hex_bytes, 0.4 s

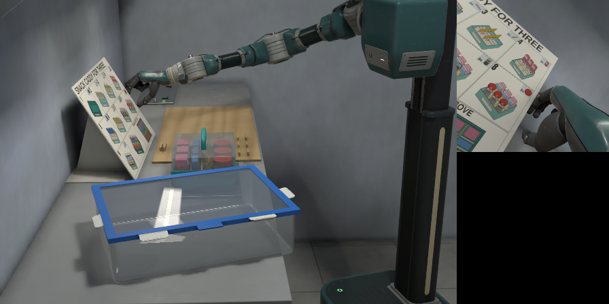R -317 526 2034, -59 81 -1, -81 -59 -1, 28, tips 15 25 124, 23 68 125, 6 68 125, -10 40 66, -21 39 60. Base. Camera 644, -1 33 94, 100 2 0

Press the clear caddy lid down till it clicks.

7B17FE775800800800B4F800800800800800800800800800800800800800800800800800800
